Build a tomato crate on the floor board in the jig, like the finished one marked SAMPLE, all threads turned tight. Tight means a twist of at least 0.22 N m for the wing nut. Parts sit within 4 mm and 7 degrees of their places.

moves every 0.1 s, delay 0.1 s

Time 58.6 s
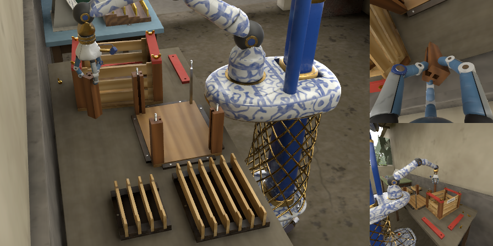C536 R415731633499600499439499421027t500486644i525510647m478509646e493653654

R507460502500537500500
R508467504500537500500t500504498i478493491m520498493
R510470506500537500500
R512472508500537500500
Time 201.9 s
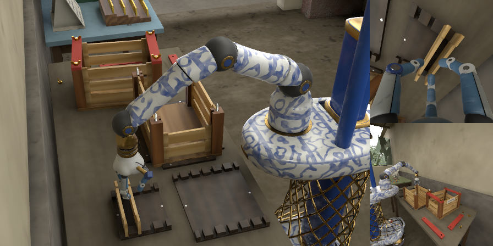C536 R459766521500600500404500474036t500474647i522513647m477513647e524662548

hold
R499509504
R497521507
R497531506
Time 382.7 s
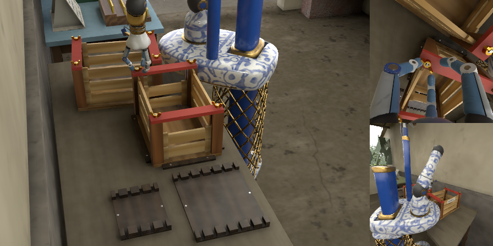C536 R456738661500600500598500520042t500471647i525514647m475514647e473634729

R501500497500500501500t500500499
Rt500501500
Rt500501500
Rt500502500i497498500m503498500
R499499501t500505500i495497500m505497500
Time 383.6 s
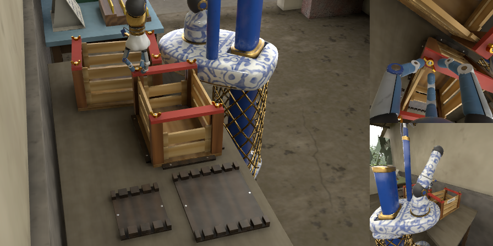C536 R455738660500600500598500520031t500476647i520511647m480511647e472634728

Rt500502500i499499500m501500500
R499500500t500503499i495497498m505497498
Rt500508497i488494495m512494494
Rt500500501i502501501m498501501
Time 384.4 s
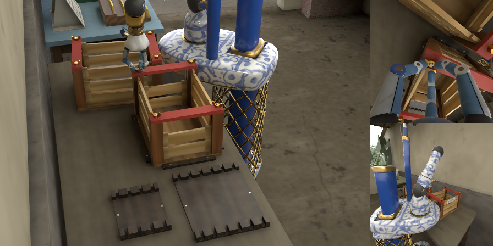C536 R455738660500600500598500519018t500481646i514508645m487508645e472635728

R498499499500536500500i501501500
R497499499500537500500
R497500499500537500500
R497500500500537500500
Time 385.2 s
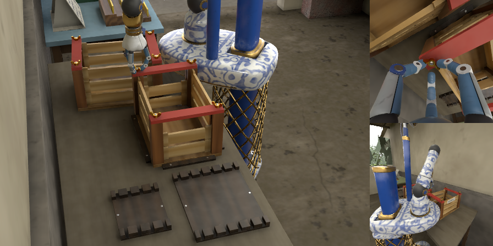C536 R452738659500600499565500424025t500480647i518511647m483510646e478632724

R498500502500538500500
R498499503500537500500
R498499503500537500500
R499500503500537500500i499500499
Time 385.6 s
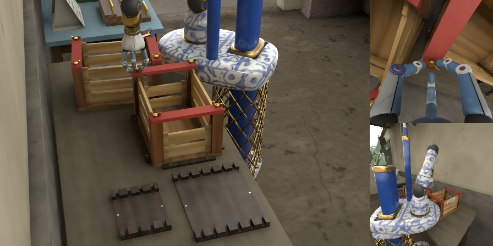C536 R451738660500600500515500401025t500480647i518510647m483510646e481631722

R499500503500537500500
R499500503500537500500
R500499503500537500500
R501499503500537500500
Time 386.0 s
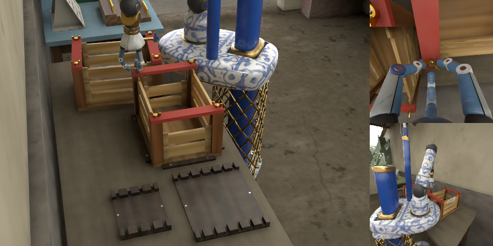C536 R450738662500600500460500408025t500480647i519510647m483510646e483631721

R501500504500538500500i498500499
R502500503500537500500i497501499
R502500503500537500500
R502500503500537500500i496501499
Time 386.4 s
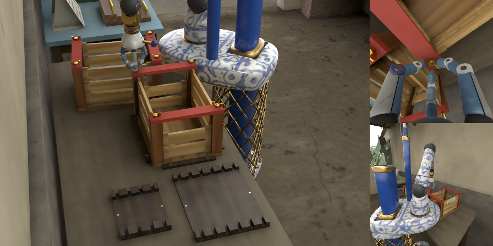C536 R451738663500600500418500443026t500480647i520510647m483510646e486630720

R502500502500537500500
R503500502500538500500t500499500i494501499
R503500501500538500500i493501499
R503500500500536500500i492501499
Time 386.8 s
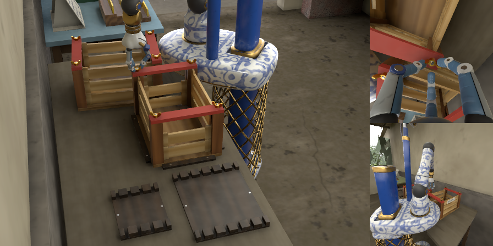C536 R452738664500600500400500496027t500480647i522510647m483510646e489629719

R502500499500527500500t500498500i490501498
R498500499500487500500i489501498
Ri487501497
Ri489501497
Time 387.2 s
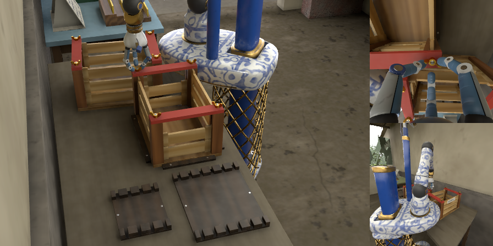C536 R453738665500600500402500518027t500480646i521510648m483510646e490629719

Ri491501497
hold
R500500501500494500500
R499499500500482500500t500500501
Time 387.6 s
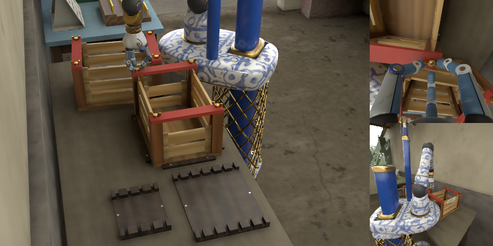C536 R452738664500600500401500511026t500479646i518510647m483510646e490629719

R498498500500474500500
R497496500500473500500
R498492500500477500500t500501500i495499498
R499486500500483500500i497498498
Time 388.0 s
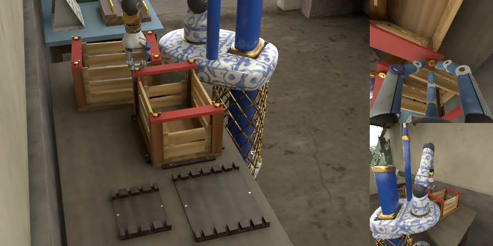C536 R452738664500600500402500478024t500479647i514512646m483510646e488629720

R500486500500490500500
R500492500i503499501
Ri506500502
hold
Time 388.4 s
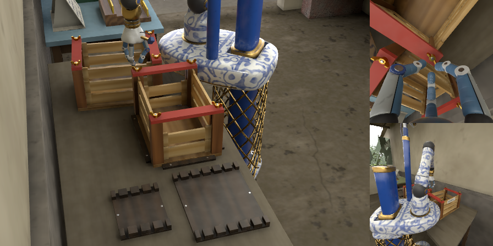C536 R451733664500600500407500462022t500479647i512510645m483510646e489628722

hold
R501490501t500495500i506502501m495503500
R503478503t500489499i510505500m490505500
R507468508t500485500i514508500m487508500
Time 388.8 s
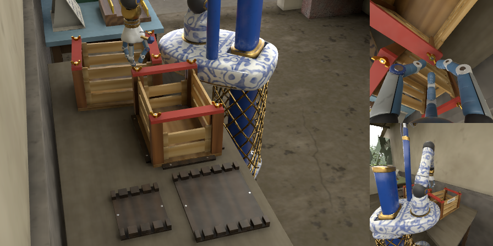C536 R451732664500600500407500462027t500478647i518511646m482511647e490628722

R511465514t500483500i516509500m485509500
R515465519t500483500i516509500m484509500
R517468522
R516475519
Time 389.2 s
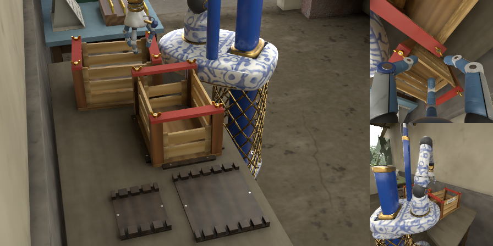C536 R455717669500600500407500462066t500458647i535520647m465520647e500623731

R512483514
R506491508
hold
hold
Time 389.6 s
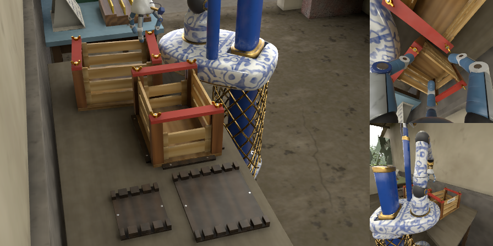C536 R461709675500600500407500462079t500452647i541524646m459524647e508621737

hold
hold
R500500500
hold
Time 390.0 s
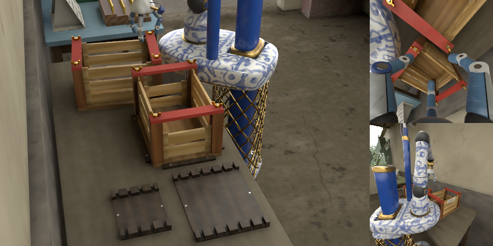C536 R461709675500600500407500462079t500452647i541524646m459524647e508621737

hold
hold
hold
hold
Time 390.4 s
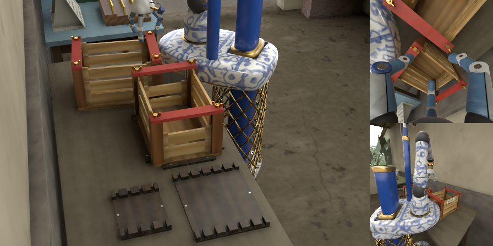C536 R460709675500600500407500462079t500452647i541524646m459524647e508621737

hold
hold
hold
hold
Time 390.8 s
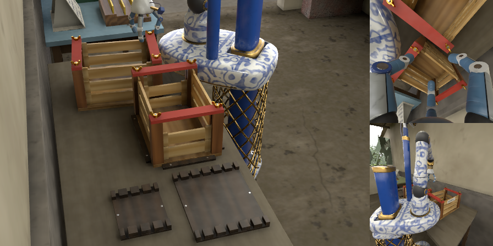C536 R460709675500600500407500462079t500452647i541524646m459524647e508621737

done
